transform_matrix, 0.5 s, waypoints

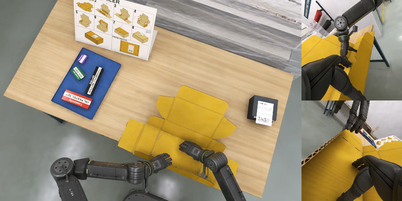R 496 -32 812, 2 3 -100, 22 98 3, 81, tips 14 -12 102, 18 89 104, 4 91 105, -11 90 102, -24 88 86. L 383 79 887, 4 -7 -100, -72 69 -8, 81, tips 13 10 103, 18 -89 104, 3 -89 105, -15 -94 102, -25 -88 85. Base. Camera 311 114 2165, 26 9 -96, 36 -93 1
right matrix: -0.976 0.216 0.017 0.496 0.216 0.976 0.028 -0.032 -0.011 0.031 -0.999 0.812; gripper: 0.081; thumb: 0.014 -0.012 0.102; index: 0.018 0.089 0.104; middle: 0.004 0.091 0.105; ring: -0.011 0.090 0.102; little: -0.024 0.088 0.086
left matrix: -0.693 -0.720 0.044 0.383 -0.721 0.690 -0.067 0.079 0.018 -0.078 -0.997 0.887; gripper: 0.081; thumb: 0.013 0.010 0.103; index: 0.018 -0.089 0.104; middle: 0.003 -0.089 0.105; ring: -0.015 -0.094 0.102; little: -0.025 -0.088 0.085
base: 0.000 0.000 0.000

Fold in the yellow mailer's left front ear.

right matrix: -0.976 0.216 0.004 0.494 0.216 0.976 0.013 -0.035 -0.001 0.014 -1.000 0.803; gripper: 0.075; thumb: 0.015 -0.007 0.104; middle: 0.005 0.073 0.107
left matrix: -0.535 -0.821 -0.197 0.381 -0.775 0.570 -0.273 0.110 0.337 0.007 -0.942 0.904; gripper: 0.080; middle: 0.003 -0.090 0.105; ring: -0.010 -0.090 0.102; little: -0.023 -0.089 0.085
